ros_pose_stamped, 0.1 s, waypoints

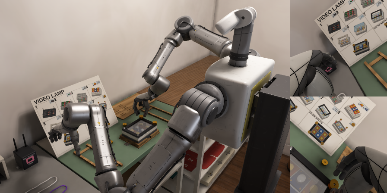R 558 -52 89, 2 0 -100, 99 13 2, 27, tips 15 29 134, 25 72 135, 7 72 135, -11 44 71. L 541 439 162, 0 -1 -100, -100 0 0, 104, tips 7 24 126, 25 -126 126, 7 -126 127, -11 -127 123. Base. Camera -246 914 830, 56 -70 -45, -78 -63 1
right_pose: {position: {x: 0.5578, y: -0.0516, z: 0.0887}, orientation: {x: 0.660, y: 0.751, z: 0.005, w: 0.006}}
right_gripper: {position: 0.0269}
right_thumb: {thumb_x: 0.0151, thumb_y: 0.0292, thumb_z: 0.1338}
right_index: {index_x: 0.0252, index_y: 0.0722, index_z: 0.1352}
right_middle: {middle_x: 0.0071, middle_y: 0.0723, middle_z: 0.1349}
right_ring: {ring_x: -0.0110, ring_y: 0.0437, ring_z: 0.0714}
left_pose: {position: {x: 0.5410, y: 0.4388, z: 0.1622}, orientation: {x: 0.707, y: -0.707, z: 0.002, w: 0.002}}
left_gripper: {position: 0.1037}
left_thumb: {thumb_x: 0.0071, thumb_y: 0.0237, thumb_z: 0.1264}
left_index: {index_x: 0.0249, index_y: -0.1256, index_z: 0.1261}
left_middle: {middle_x: 0.0065, middle_y: -0.1261, middle_z: 0.1267}
left_ring: {ring_x: -0.0113, ring_y: -0.1268, ring_z: 0.1232}
base: {forward: 0.0000, left: 0.0000, turn_left: 0.000}

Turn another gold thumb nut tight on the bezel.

right_pose: {position: {x: 0.5584, y: -0.0523, z: 0.0863}, orientation: {x: 0.538, y: 0.843, z: 0.008, w: 0.002}}
right_gripper: {position: 0.0266}
right_thumb: {thumb_x: 0.0147, thumb_y: 0.0292, thumb_z: 0.1338}
right_index: {index_x: 0.0250, index_y: 0.0725, index_z: 0.1358}
right_middle: {middle_x: 0.0071, middle_y: 0.0725, middle_z: 0.1349}
right_ring: {ring_x: -0.0110, ring_y: 0.0437, ring_z: 0.0715}
left_pose: {position: {x: 0.5409, y: 0.4389, z: 0.1625}, orientation: {x: 0.707, y: -0.707, z: 0.002, w: 0.002}}
left_thumb: {thumb_x: 0.0072, thumb_y: 0.0231, thumb_z: 0.1261}
left_middle: {middle_x: 0.0065, middle_y: -0.1255, middle_z: 0.1270}
left_ring: {ring_x: -0.0112, ring_y: -0.1264, ring_z: 0.1231}
base: {forward: -0.0002, left: -0.0003, turn_left: 0.000}
